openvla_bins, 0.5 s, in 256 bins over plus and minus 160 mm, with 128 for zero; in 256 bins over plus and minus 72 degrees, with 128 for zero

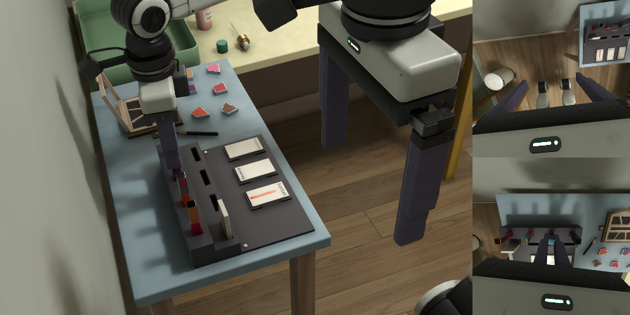R -102 -2 897, 9 73 68, -16 -66 73, 13. L 125 19 524, 9 73 68, -34 -62 71, 128. Base. Camera 691, -9 -73 -68

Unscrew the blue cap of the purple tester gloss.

128 128 128 128 128 128 52 128 128 128 128 128 128 255 128 128 128
